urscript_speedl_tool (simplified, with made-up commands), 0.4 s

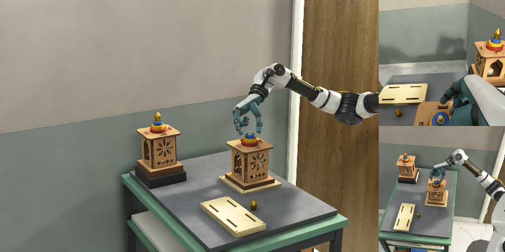R 189 535 1599, 13 76 -64, -98 0 -19, 30, tips 15 16 125, 15 78 125, 7 44 74, -10 41 66, -22 40 59. Base. Camera 748, -1 31 95, 100 2 0

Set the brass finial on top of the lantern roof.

speedl(in_tool([0.164, 0.019, 0.084, -0.13, 0.02, 0.15]), a=5)
rq_move(176)
set_thumb([0.000, 0.000, 0.000])
set_index([0.000, 0.000, 0.000])
set_middle([0.000, 0.000, 0.000])
set_ring([0.000, 0.000, 0.000])
set_little([0.002, 0.000, 0.002])
set_base([0.000, 0.000, 0.000])
